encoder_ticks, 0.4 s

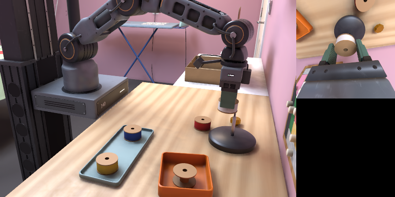R joints 12 50 60 0 71 -10, 636 -126 141, -1 0 -100, 4 100 0, 55. Torso joints 469. Base. Camera 657 -873 426, -31 88 -37, 94 34 0
2188,2616,2725,2045,2858,1934,55,469,0,0,2048

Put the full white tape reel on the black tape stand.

2170,2671,2631,2048,2892,2050,51,469,0,0,2048
